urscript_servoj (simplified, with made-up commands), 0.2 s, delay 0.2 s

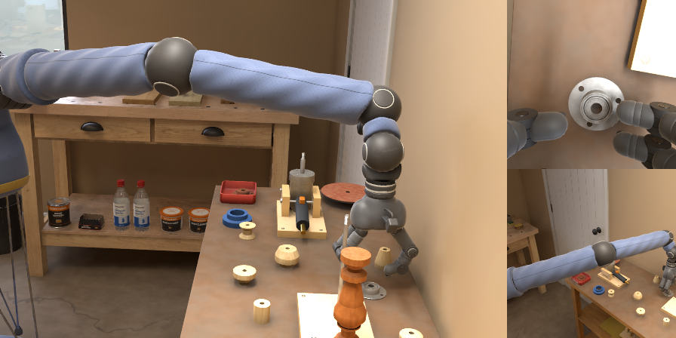R joints -9 104 -30 37 -75 38 -93, 266 -1220 898, 0 -3 -100, -68 73 -3, 41, tips 0 -32 159, 15 31 160, -15 31 160. Torso joints 578. Base. Camera -795 -1696 1504, 76 57 -32, 61 -79 4
servoj([-0.1520, 1.8142, -0.5233, 0.6400, -1.3005, 0.6628, -1.6156])
rq_move(187)
set_thumb([0.000, -0.032, 0.159])
set_index([0.015, 0.031, 0.160])
set_middle([-0.015, 0.031, 0.160])
set_torso([0.578])
set_base([0.000, 0.000, 0.0000])

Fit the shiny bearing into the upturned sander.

servoj([-0.3555, 1.7995, -0.4162, 0.5749, -1.2737, 0.7548, -1.6192])
set_base([0.000, 0.000, -0.0002])
